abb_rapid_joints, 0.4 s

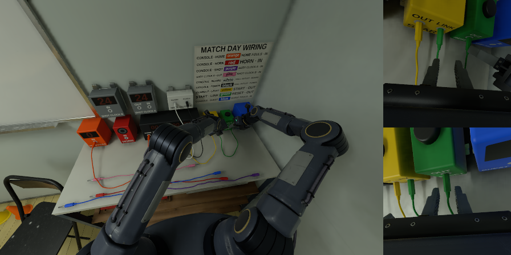R joints 45 51 35 72 -25 40 -11, 625 -384 73, 43 29 -85, -2 -94 -33, 27. L joints -49 74 -17 59 8 24 43, 583 -276 107, 43 -44 -79, 1 -87 49, 27. Torso joints 571. Base. Camera 54 -16 726, 68 -11 -72, -16 -99 0
T_ROB_R: MoveAbsJ [45.2,50.6,34.7,72.0,-24.5,40.4,-10.6], vmax, fine, tool0;
T_ROB_R: g_MoveTo 27.4;
T_ROB_L: MoveAbsJ [-48.6,74.3,-17.0,58.5,8.3,23.6,43.3], vmax, fine, tool0;
T_ROB_L: g_MoveTo 27.4;
Set_torso [571.5];
Set_base [0.0,0.0,0.0];

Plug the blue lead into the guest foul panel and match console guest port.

T_ROB_R: MoveAbsJ [41.1,36.2,26.6,90.3,-28.0,28.4,10.4], vmax, fine, tool0;
T_ROB_L: MoveAbsJ [-61.0,64.3,-24.7,84.6,10.2,12.7,52.5], vmax, fine, tool0;
Set_base [-0.1,0.0,0.0];
